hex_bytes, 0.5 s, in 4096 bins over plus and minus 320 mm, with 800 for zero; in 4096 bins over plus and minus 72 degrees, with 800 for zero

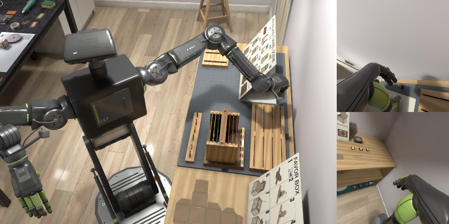R -465 948 528, 0 100 0, 47 0 -88, 96, tips 15 -12 123, 21 106 124, 4 106 125, -13 107 122, -28 104 102. L 454 1189 1185, 15 92 36, -83 31 -45, 30, tips 15 -24 124, 24 -69 125, 6 -69 126, -10 -40 66, -22 -39 60. Base. Camera 1332, -5 74 67, 100 7 0

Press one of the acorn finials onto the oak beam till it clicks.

8038038008008008000008008008008008008008008008008008008008008008007C86FB8C982E78D77CAF6800800800800800800800800800800800800800800800800800800
